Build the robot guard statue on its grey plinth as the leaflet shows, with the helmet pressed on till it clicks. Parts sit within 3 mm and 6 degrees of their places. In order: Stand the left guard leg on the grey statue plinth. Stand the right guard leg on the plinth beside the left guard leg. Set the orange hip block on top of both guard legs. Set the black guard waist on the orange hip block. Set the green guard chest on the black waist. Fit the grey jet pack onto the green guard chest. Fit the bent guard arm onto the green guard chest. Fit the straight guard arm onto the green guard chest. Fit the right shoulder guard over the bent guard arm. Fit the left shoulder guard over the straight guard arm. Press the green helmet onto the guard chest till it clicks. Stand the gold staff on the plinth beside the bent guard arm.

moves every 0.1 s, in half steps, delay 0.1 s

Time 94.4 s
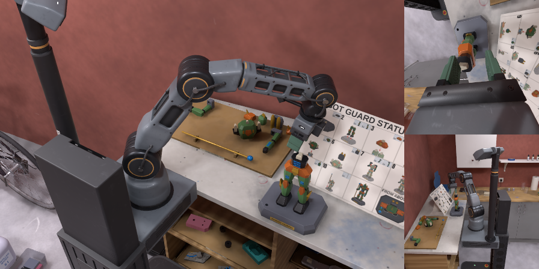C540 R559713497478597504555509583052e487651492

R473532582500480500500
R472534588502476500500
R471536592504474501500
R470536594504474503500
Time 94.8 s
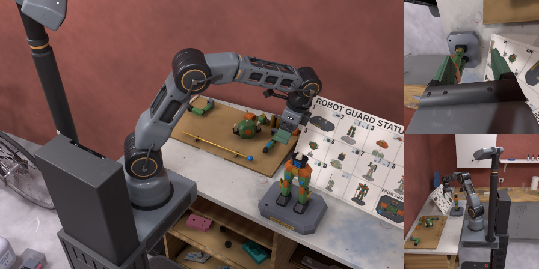C540 R553720515477597500540509591072e485650499

R471538592504474503500
R471538590504474503500
R469538590504474503500
R469538590504474503500
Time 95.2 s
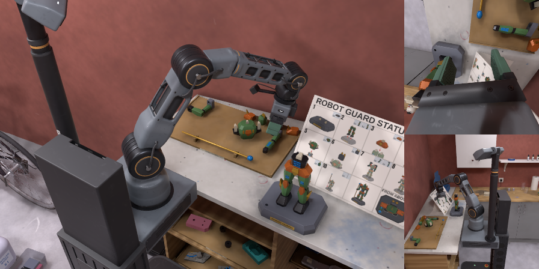C540 R547729536475597497521508597072e486653508

R469538590502476502500
R471538590500476500500
R471540590500478498500
R470540588500480498500
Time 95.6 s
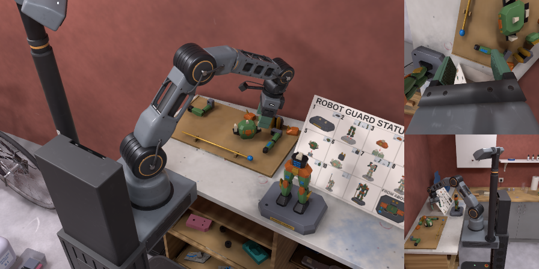C540 R541737555476597493502508600072e487658518

R473538582497484493500
R474538576496488491500
R477538561498492491500
R483536541499496494500
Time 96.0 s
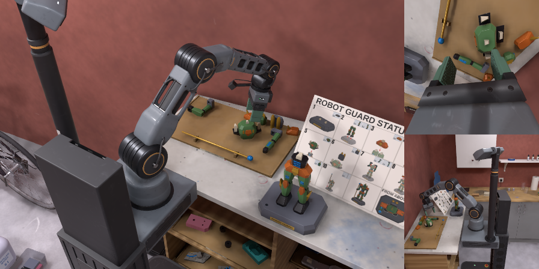C540 R535746573481597488491511599072e487663528

R491528523499498496500
R496520507
R500510502
hold
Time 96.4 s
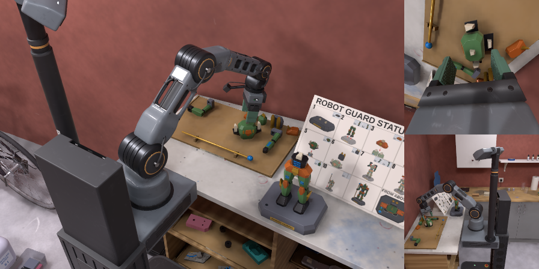C540 R533752577484598487490512599072e487666531

R500500500
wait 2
R498506500
R498514498
R496526497
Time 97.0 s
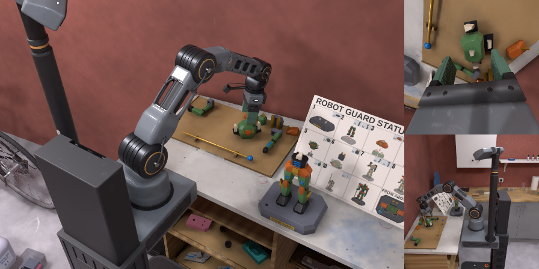C540 R533753577484598487490512599072e487666531

R496536497
R496538497
R496534497
R496526497
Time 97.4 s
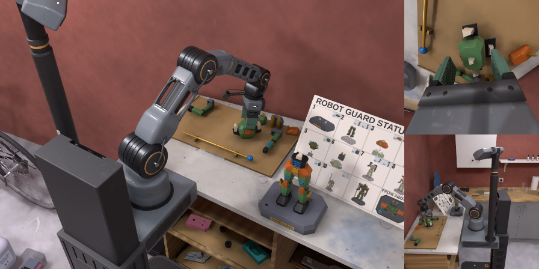C540 R532760577484598487490512599072e489668533

R498516500502498500500
R500506500
R500500498500500500500
hold
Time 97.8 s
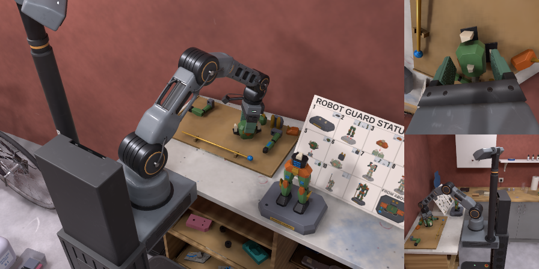C540 R532763576484598487489511599072e489669533

R500500500500500500469
hold
hold
hold
hold
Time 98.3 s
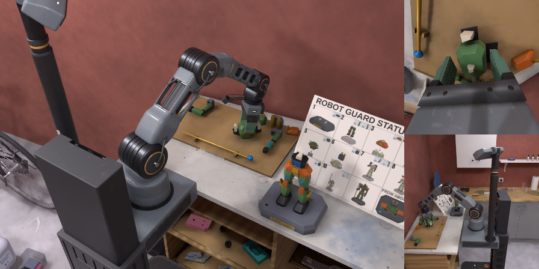C540 R532763576484598487489511599062e489669533

hold
hold
hold
hold
hold
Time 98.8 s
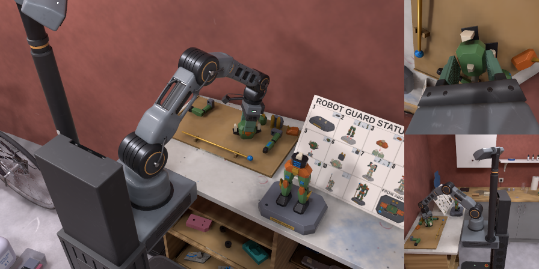C540 R532763576484598487490511599054e489669533

R500490500
R500476500
R500454500
R504434493
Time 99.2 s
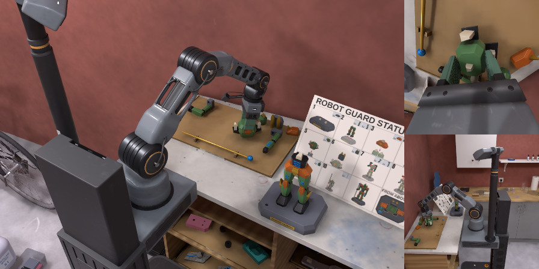C540 R532758576484598487489511599052e488667532

R513424466500502500500
R523426437500504500500
R529432418500508500500
R528436414500508500500
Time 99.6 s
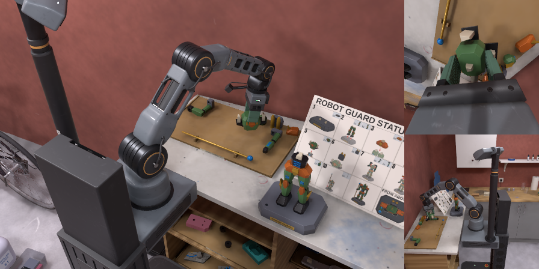C540 R536742564484598488493511599052e485658522

R528438414500510500500
R528440414500514500500
R530440414498518500500
R530440414498520500500
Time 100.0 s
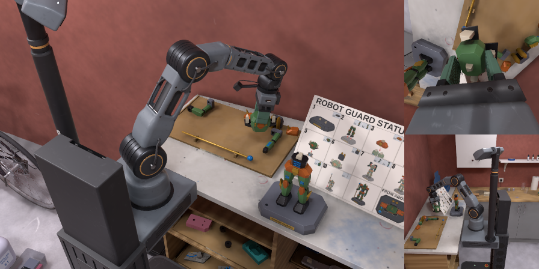C540 R542729545483598490503511599052e482651511

R530440412500522500500
R530440412500524500500
R530440412498524500500
R530442412498526502500
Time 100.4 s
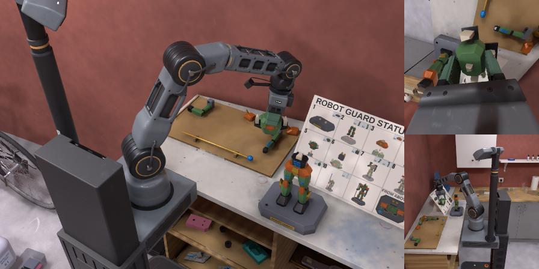C540 R548717526481598493520511597052e480648502

R531442410500526500500
R530444412500524500500
R530446412500524500500
R530452412500524500500
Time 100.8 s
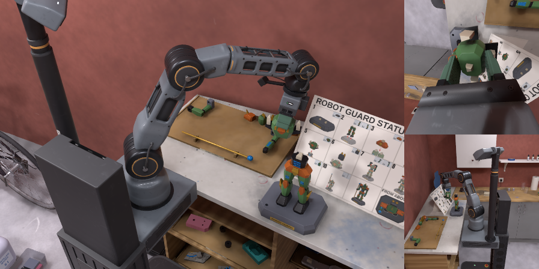C540 R554704507480598497538511592052e482648496

R528460414498522500500
R525466419498520500500
R521476429500516500500
R518488442500512500500
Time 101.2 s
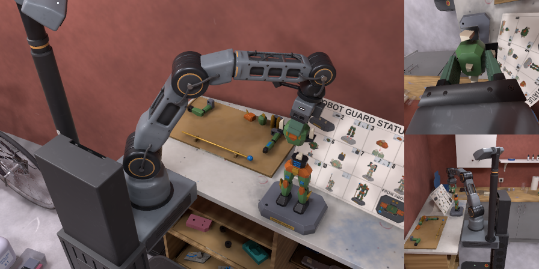C540 R560697489480598500552511585052e486650490

R512500462498508500500
R506508481498504500500
R501506494500502500500
hold
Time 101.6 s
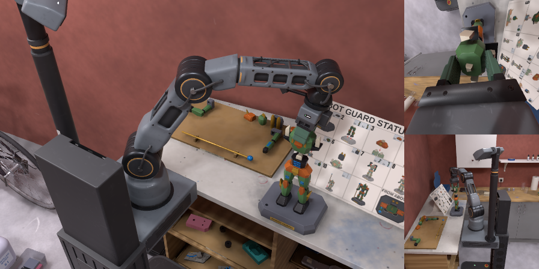C540 R561698484480598500555511583052e487651488

hold
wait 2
R500502500
R500506500498498502500
R500508500495498503500
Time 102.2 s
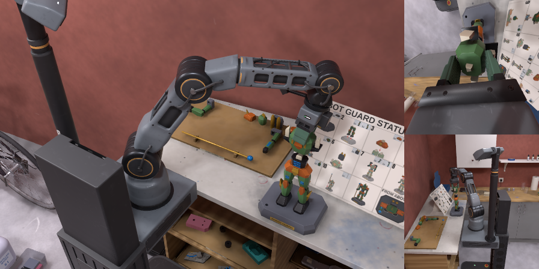C540 R561699484479598500555512583052e488651488

R500508502495498503500
R500508502497498504500
R500508500497498504500
R500508500
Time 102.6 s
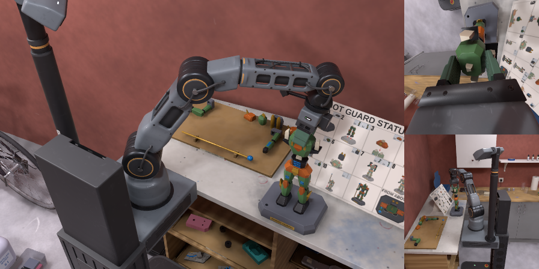C540 R561701484477597497553516583052e489652488

R500506500498500502500
R500506500
R500508500
R500510500
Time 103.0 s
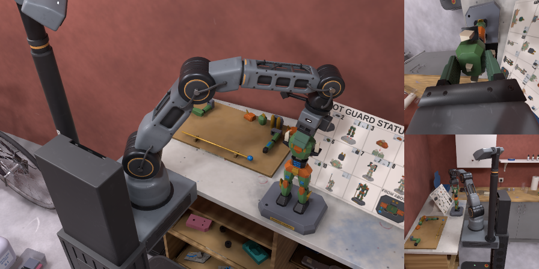C540 R562703484476597496553517583052e489653489

R500508500
R500508500
R500508500
R500508500
